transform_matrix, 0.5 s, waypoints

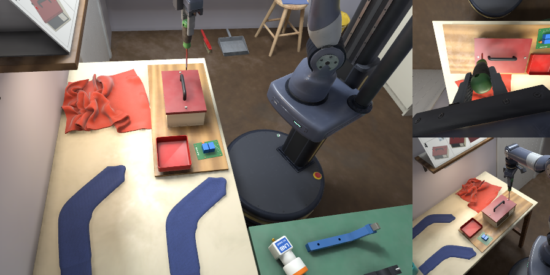R 402 -307 303, -1 -1 -100, 12 99 -2, 32. Base. Camera 857 418 843, -38 -47 -80, -83 55 8
matrix: -0.993 0.121 -0.014 0.402 0.121 0.993 -0.014 -0.307 0.012 -0.016 -1.000 0.303; gripper: 0.032
base: 0.000 0.000 0.000

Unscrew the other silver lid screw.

matrix: -0.881 0.474 -0.012 0.408 0.474 0.880 -0.018 -0.319 0.002 -0.021 -1.000 0.299; gripper: 0.001
